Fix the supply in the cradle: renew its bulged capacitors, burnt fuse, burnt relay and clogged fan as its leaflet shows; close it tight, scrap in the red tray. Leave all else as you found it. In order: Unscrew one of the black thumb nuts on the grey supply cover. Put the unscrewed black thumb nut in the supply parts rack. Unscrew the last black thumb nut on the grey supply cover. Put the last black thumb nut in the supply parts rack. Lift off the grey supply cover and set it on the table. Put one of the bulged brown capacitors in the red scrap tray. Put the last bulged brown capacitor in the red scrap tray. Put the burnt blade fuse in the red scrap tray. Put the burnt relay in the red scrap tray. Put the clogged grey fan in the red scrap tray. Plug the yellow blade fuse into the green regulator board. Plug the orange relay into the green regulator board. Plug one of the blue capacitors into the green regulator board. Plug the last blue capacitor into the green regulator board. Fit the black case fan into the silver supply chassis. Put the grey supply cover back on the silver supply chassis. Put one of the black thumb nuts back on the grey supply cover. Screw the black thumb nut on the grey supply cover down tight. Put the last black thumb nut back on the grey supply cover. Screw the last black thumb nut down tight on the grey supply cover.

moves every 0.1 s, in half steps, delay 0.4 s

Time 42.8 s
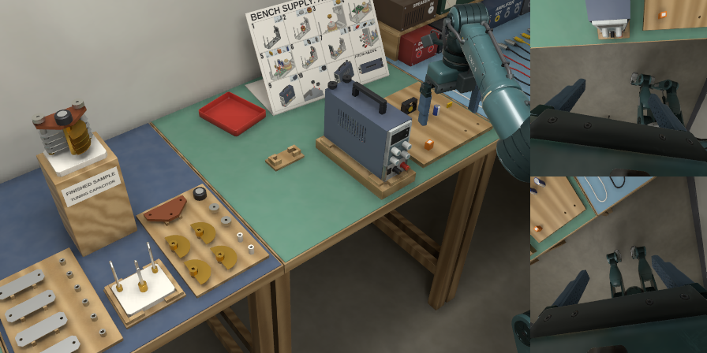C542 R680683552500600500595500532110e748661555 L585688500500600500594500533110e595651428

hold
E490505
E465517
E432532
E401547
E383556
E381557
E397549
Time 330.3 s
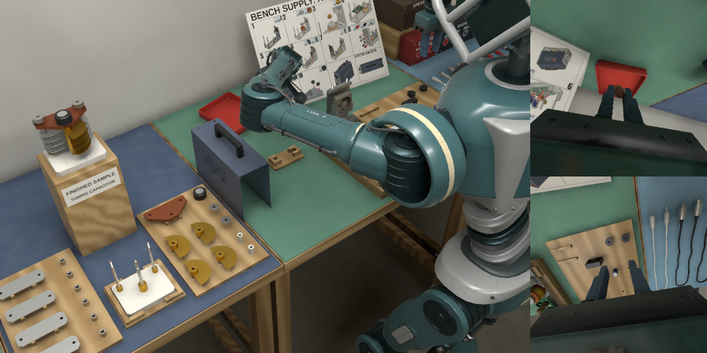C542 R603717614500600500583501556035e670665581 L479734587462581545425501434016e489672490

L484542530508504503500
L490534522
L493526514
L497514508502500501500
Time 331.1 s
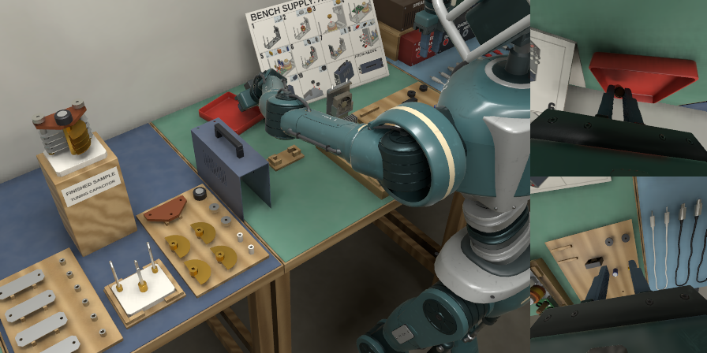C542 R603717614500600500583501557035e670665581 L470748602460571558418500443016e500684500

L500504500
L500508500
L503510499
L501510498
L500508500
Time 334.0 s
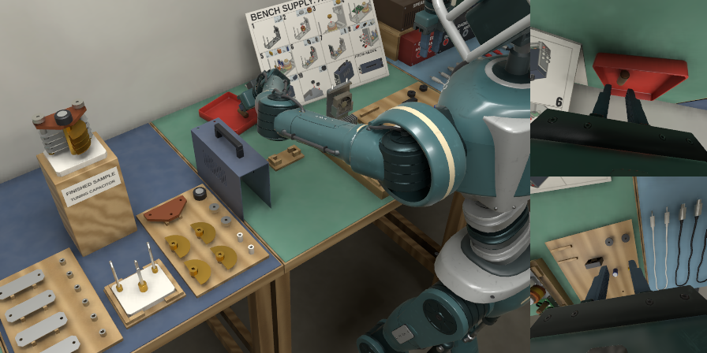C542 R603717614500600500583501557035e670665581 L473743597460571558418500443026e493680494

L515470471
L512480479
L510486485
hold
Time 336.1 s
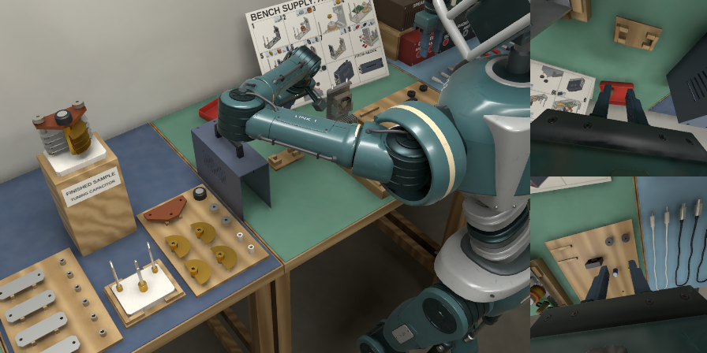C542 R603717614500600500583501556035e670666581 L499722556476590535418500443026e478661471

L584496456479500485500
L587498455479500485500
L588500461479500485500
L587500473482500487500
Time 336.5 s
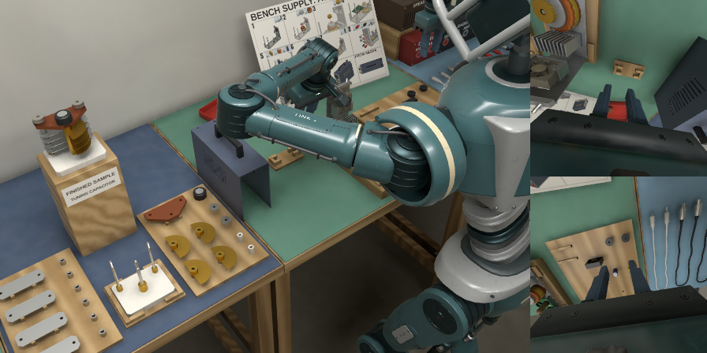C542 R603717614500600500583501556035e670665581 L515719544486597521418500443026e479658472

L586504491487500491500e533498554
Re500498500 L584508509492500494500
L581510517493500495500
L574514517495500497500
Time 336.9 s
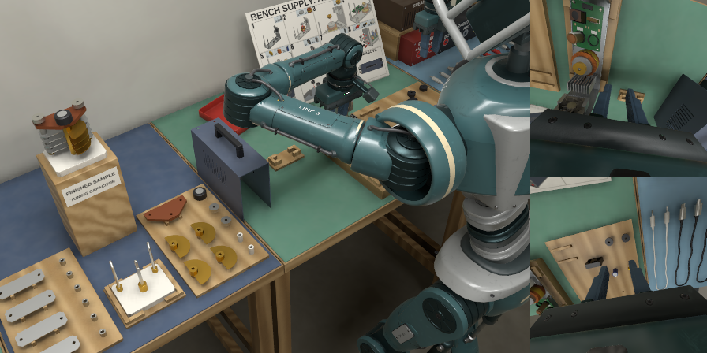C542 R603717614500600500582500557035e670665581 L534719535496600506418500443026e483658480

L554524513
L535528512499500497500
L520528506
L511522502
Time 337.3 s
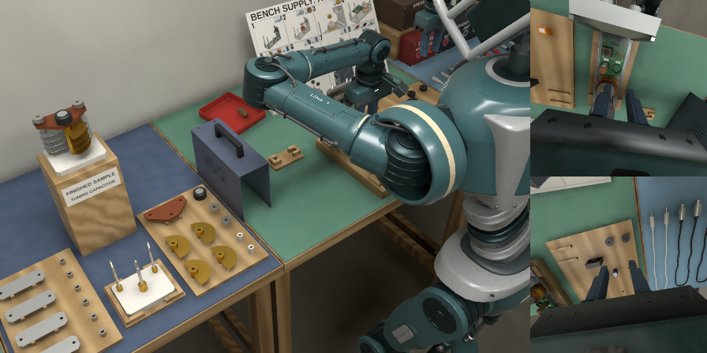C542 R603717614500600500583500556035e670665581 L552721538499600500418499443026e492658494

L504512501
hold
L500500500
hold
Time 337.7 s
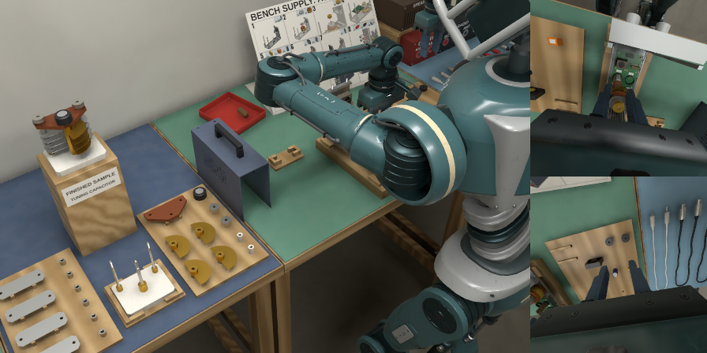C542 R603717614500600500582500557035e670665581 L557727540500600500418500443026e496661498

hold
L500504500
L500508500
L499512502
L499512502
L499512502
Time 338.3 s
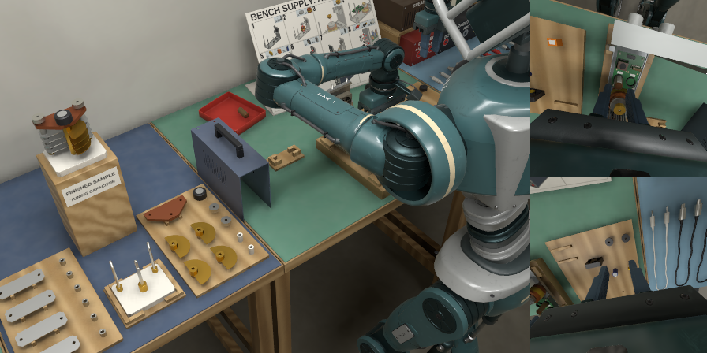C542 R603717614500600500583501557035e670665581 L558728540500600500418500443026e496662498

L500512500500500500503
L500512500
L500510500500500500496
L500510500500500500495
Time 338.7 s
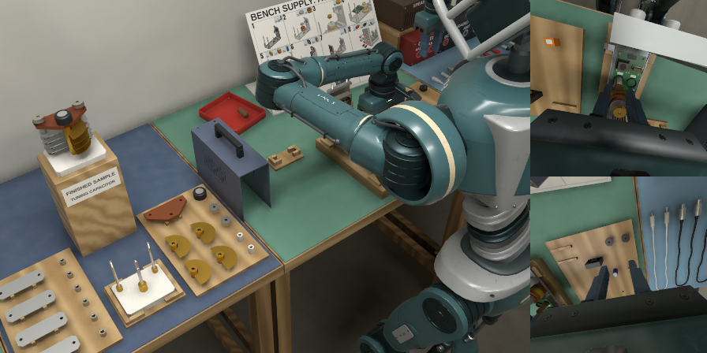C542 R603717614500600500583501557035e670665581 L557730540500600500418500443026e496663498

L498512499
L498512499
L500512500
L500510500
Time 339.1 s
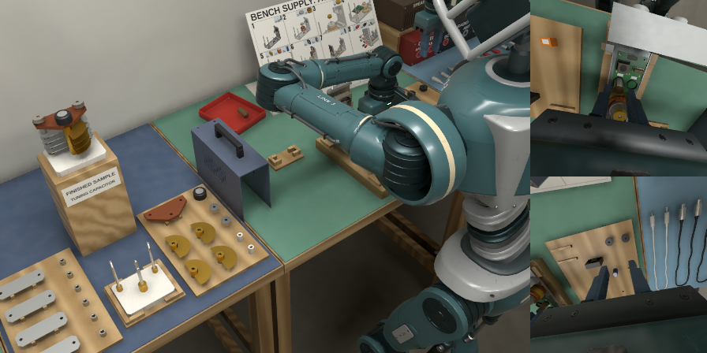C542 R603717614500600500583501557035e670665581 L557733540500600500418500443024e496665498

L500510500
L500510500
hold
L500502500
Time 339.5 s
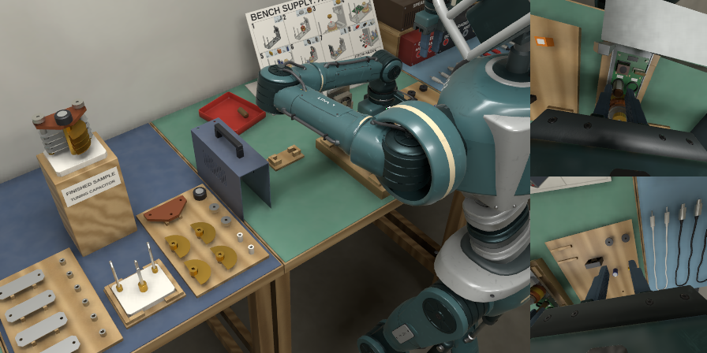C542 R603717614500600500583501557035e670665581 L557735540500600500418500443024e496666498

hold
hold
L500500500500500500476
hold
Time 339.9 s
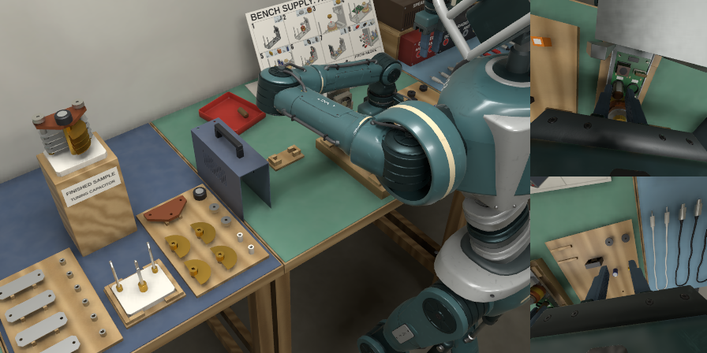C542 R603717614500600500583501557035e670665581 L557737540500600500418500443024e496667498

hold
hold
hold
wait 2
L498498499
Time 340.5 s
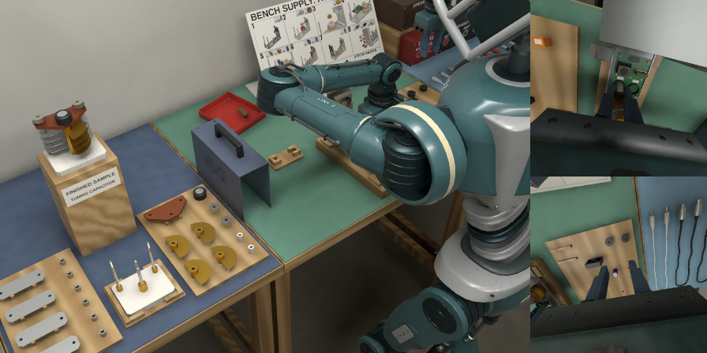C542 R603717614500600500583501557035e670665581 L557737540500600500418500443016e496667498

L497496501
L497494501
L497492501
L499494502
L499494502
L500494500
L501496498
L500496500
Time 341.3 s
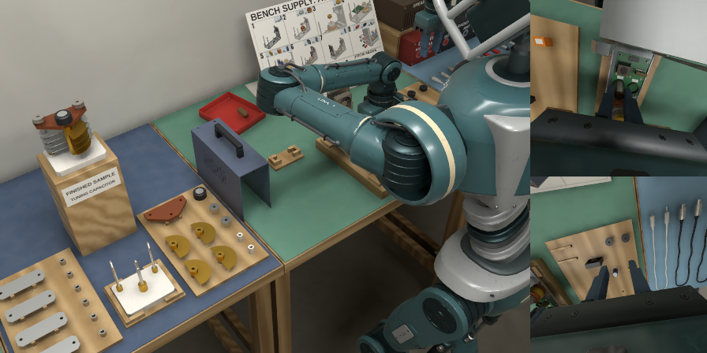C542 R603717614500600500582501557035e670665581 L557736540501600500418500443016e496667498

L500494500
L500490500
L500488500
L501488498
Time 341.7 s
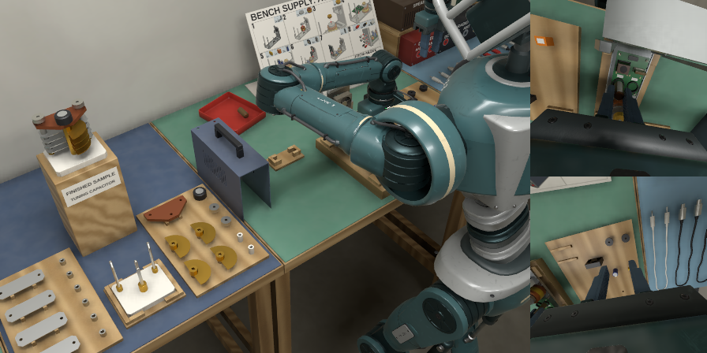C542 R603717614500600500582501557035e670665581 L557735540500600500418500443016e496666498

L501488498
L500488500
L500488500
L500490500
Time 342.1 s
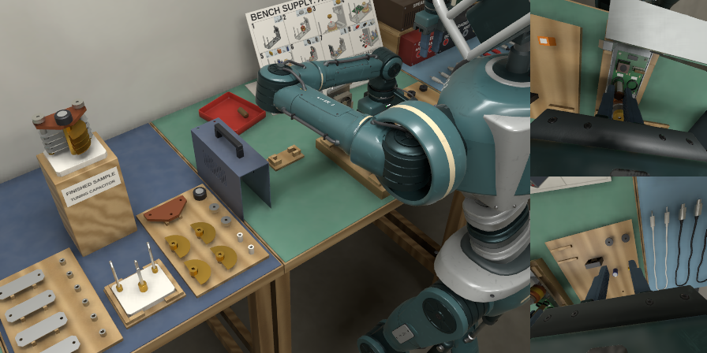C542 R603717614500600500583501557035e670665581 L557732540500600500418500443016e496665498

L500490500
L500490500
L500492500
hold
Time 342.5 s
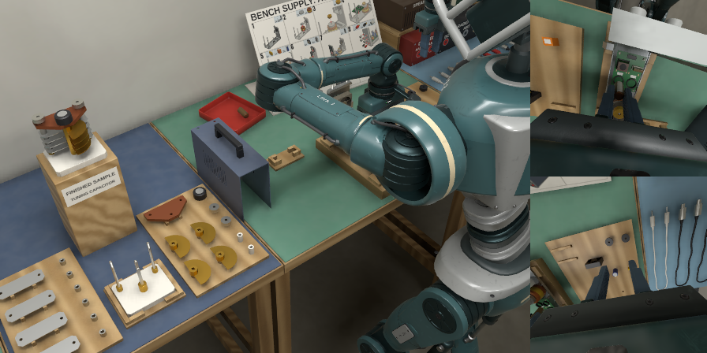C542 R603717614500600500583501557035e670665581 L557730540500600500418500443016e496664498

L500498500
hold
hold
L491494499
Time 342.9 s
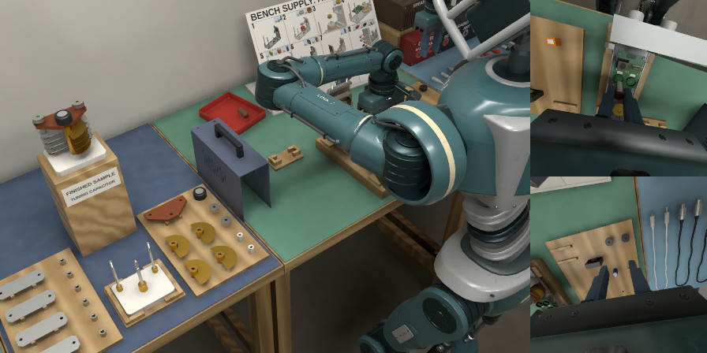C542 R603717614500600500583501557035e670665581 L557728540500600500418500443016e496663498

L482488495
L472482491
L464480489e478482472
L448482491502500504500
L432484492505500506500
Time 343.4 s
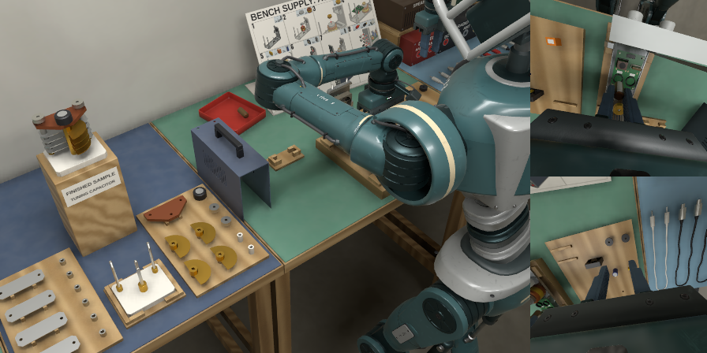C542 R603717614500600500583501557035e670665581 L556727540500600500418500443016e494662496

L420488489508500506500
L414492487510500507500
L413498496512500508500
L414500509513500509500
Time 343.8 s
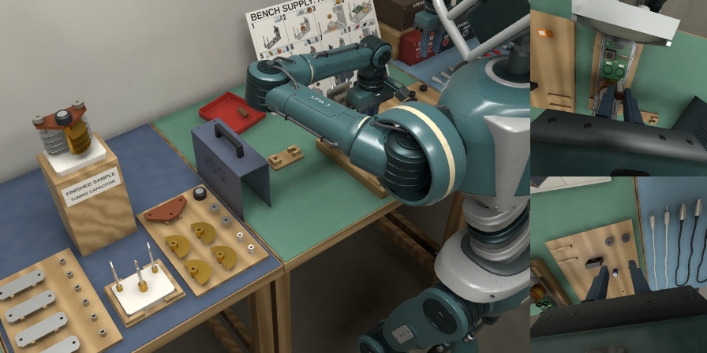C542 R603717614500600500583501557035e670665581 L546723537498600502418500443016e488659488

L419506526515500513500e483498461
L421512540520498516500
L422514546523500516500
L422512546523500516500
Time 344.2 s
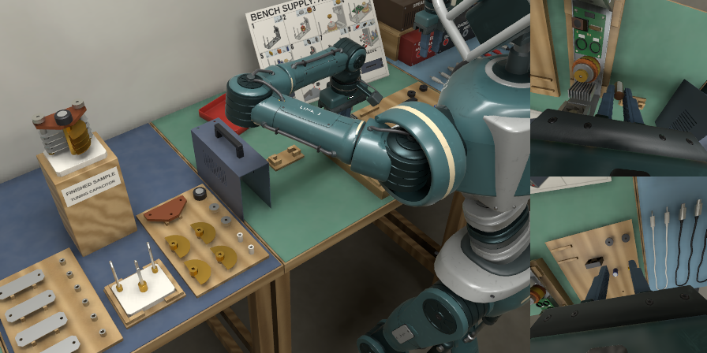C542 R603717614500600500582501557035e670665581 L527722536494599510418500443016e480659474

L419514546523500516500
L419518546521500515500
L424520550521500515500e496514492
L429520553521500515500
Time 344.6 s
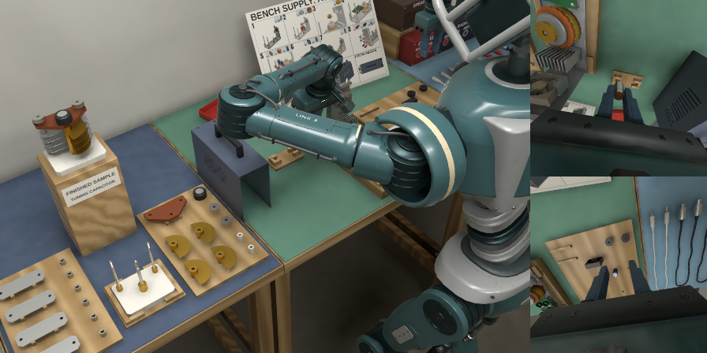C542 R603717614500600500583501556035e670666581 L510724545483595525418500443016e478660469

L436524560520500514500
L441528564518500513500
L445526566518500513500
L443524565521500512500
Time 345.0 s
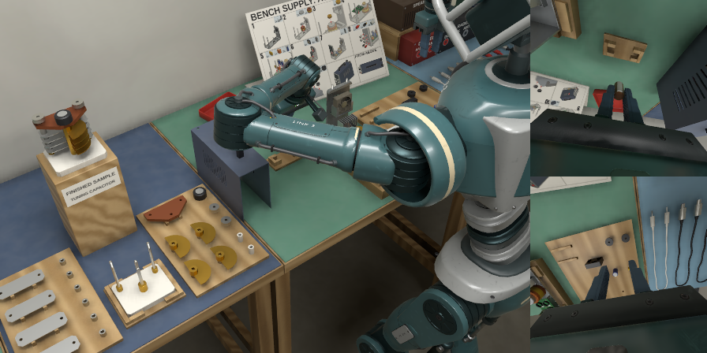C542 R603717614500600500583501557035e670665581 L495727554473589537418500443016e477663467

L445524566521500512500
L446524567518500513500
L452528562515500510500
L462532552512500508500
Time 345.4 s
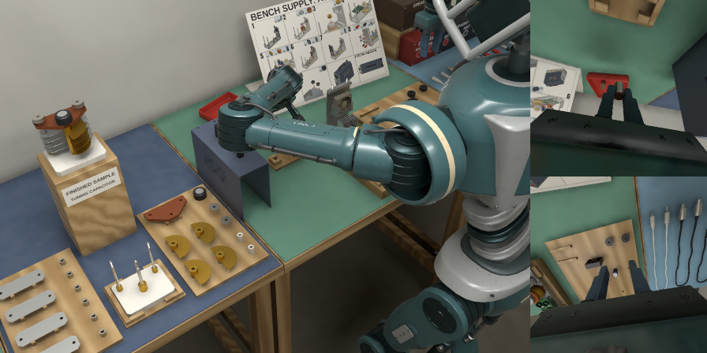C542 R603717614500600500582501557035e670665581 L479734569464579550418499443016e479670473

L474536538509500504500
L486538527504500501500
L492532519
L495522514
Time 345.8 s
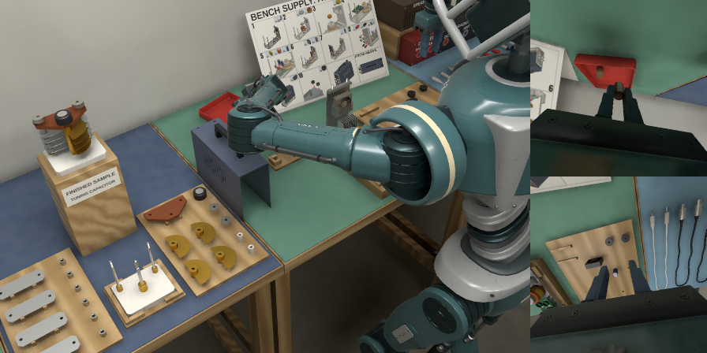C542 R603717614500600500583500557035e670665581 L467740582458569559418499443016e483677480

L495512507
hold
hold
hold
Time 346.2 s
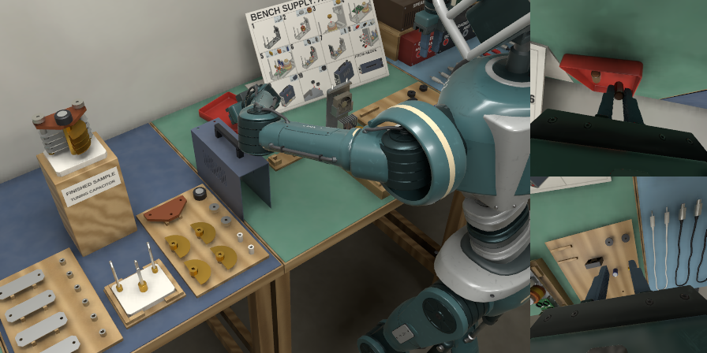C542 R603717614500600500583501556035e670665581 L464747588457567561418500443016e487682485

hold
L502502501
L502504501
L502506501
L500504500
L498504499
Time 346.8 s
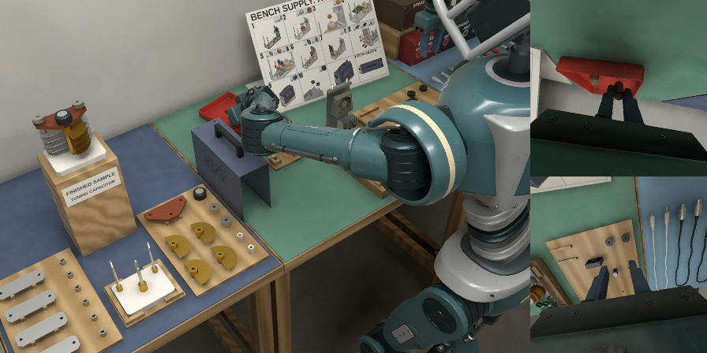C542 R603717614500600500583501557035e670665581 L463748588457567561418500443016e487683485

L498504499
L498504499
L500504500
L500506500
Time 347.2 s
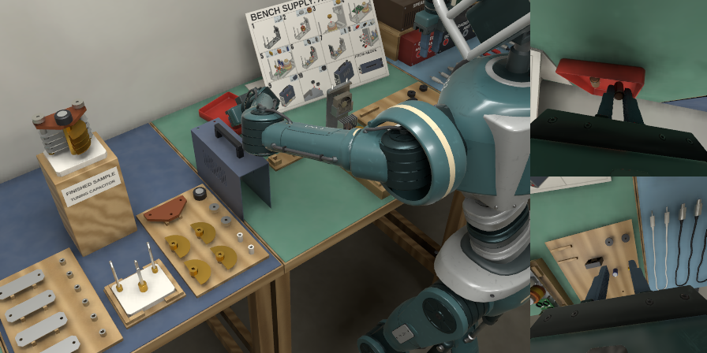C542 R603717614500600500583501557035e670665581 L464749589457567561418500443016e488683486

L500506500
L500500500
hold
hold
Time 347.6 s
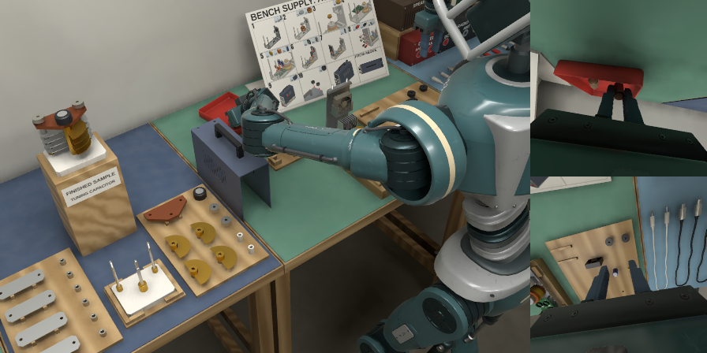C542 R603717614500600500582501557035e670665581 L463750588457567561418500443016e488684486

hold
hold
hold
L500500500500500500515
L500500500500500500510
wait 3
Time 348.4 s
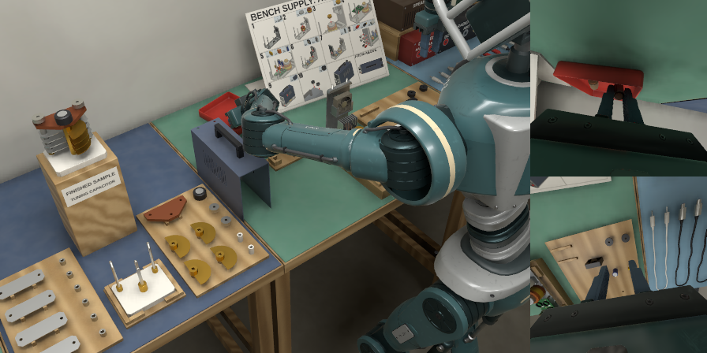C542 R603717614500600500583501557035e670665581 L463750588457567561418500443016e488684486

hold
hold
hold
L504490498
